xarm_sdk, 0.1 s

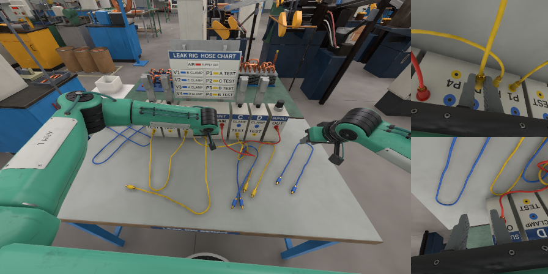R 579 -382 1014, 51 0 -86, 0 100 0, 35. L 672 45 930, 48 9 -87, -17 99 1, 14. Base. Camera 136 3 1461, 70 5 -71, 7 -100 0
right.set_servo_cartesian([579.1, -382.3, 1014.2, 179.8, 30.5, 179.9])
right.set_gripper_position(267)
left.set_servo_cartesian([671.5, 44.6, 929.8, 179.4, 29.2, -170.8])
left.set_gripper_position(105)
base.move(0.0, 0.0, 0.0)

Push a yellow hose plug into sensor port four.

right.set_servo_cartesian([579.2, -382.1, 1014.2, 179.9, 30.5, 179.9])
left.set_servo_cartesian([688.6, 17.5, 900.2, 179.9, 29.7, -177.9])
left.set_gripper_position(4)
base.move(0.1, 0.0, 0.0)
